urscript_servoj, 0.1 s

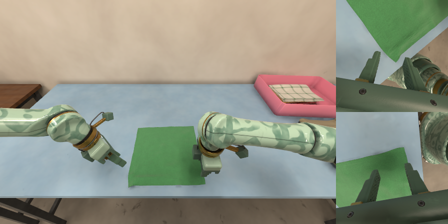R joints 77 36 -84 121 105 -113 31, 396 -121 88, 6 -1 -100, -100 1 -6, 47. L joints 113 55 -126 122 -97 48 1, 409 168 110, 4 -43 -90, -72 -64 27, 42. Torso joints 309. Base. Head 0 42. Camera 161 0 551, 74 0 -67, 0 -100 0
servoj([1.3399, 0.6306, -1.4747, 2.1127, 1.8336, -1.9799, 0.5455]) # right
rq_move(147) # right
servoj([1.9640, 0.9613, -2.1952, 2.1343, -1.6891, 0.8450, 0.0127]) # left
rq_move(157) # left
set_torso([0.309])
set_base([0.000, 0.000, 0.0000])
set_head([-0.0016, 0.7345])

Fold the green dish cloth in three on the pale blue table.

servoj([1.3445, 0.6285, -1.4697, 2.0977, 1.8402, -1.9792, 0.5317]) # right
servoj([1.9769, 0.9265, -2.1870, 2.1247, -1.7214, 0.8864, 0.2081]) # left
set_base([0.000, 0.000, -0.0001])
set_head([-0.0016, 0.7321])
